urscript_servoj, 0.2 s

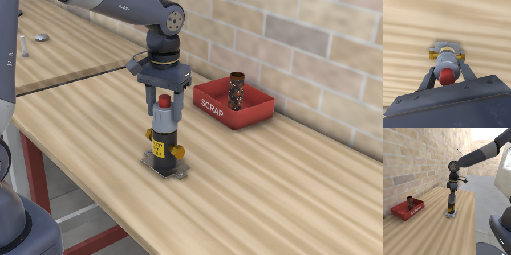R joints 15 26 90 0 64 158, 469 -111 992, 1 0 -100, -12 99 0, 57. Torso joints 490. Base. Camera -315 -719 1509, 72 49 -49, 57 -82 2
servoj([0.2689, 0.4453, 1.5680, 0.0051, 1.1142, 2.7520])
rq_move(124)
set_torso([0.490])
set_base([0.000, 0.000, 0.0000])

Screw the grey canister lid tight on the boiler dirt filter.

servoj([0.2716, 0.4504, 1.5619, 0.0099, 1.1231, 2.9100])
rq_move(89)
set_base([0.000, 0.000, -0.0001])
